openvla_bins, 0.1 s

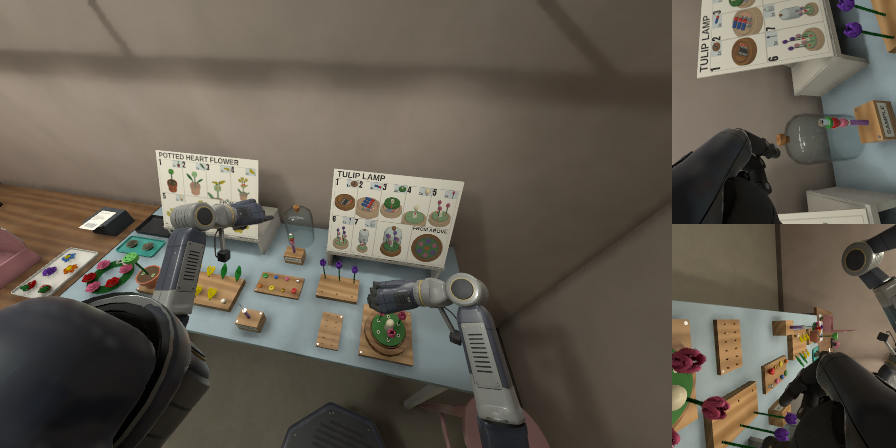R 121 203 632, -22 11 97, -94 25 -24, 20, tips 15 23 124, 15 71 126, 6 43 73, -10 41 64, -22 39 58. L -269 -5 736, -27 14 95, -91 30 -30, 72, tips 15 12 123, 16 -105 124, 6 -44 75, -10 -40 66, -22 -39 60. Base. Camera 1572, 0 -71 -71

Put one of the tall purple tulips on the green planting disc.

121 116 140 127 136 136 53 128 128 128 128 128 128 128 128 128 128 128 128 128 128 128 128 128 128 128 128 128 191 128 128 128 128 128 128 128 128 128 128 128 128 128 128 128 128 128 128
